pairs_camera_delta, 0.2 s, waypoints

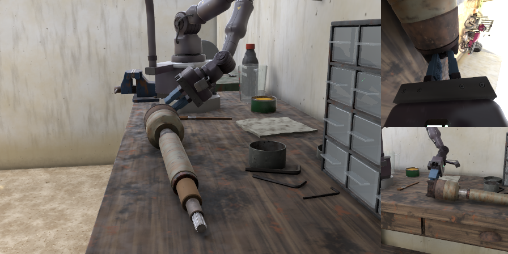R -51 -64 1029, -79 61 9, -60 -72 -35, 17. Camera 1169, -2 -97 -25

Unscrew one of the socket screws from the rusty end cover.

position x=-2 y=-3 z=-1 rotation rx=+3.5 ry=+7.3 rz=-20.8
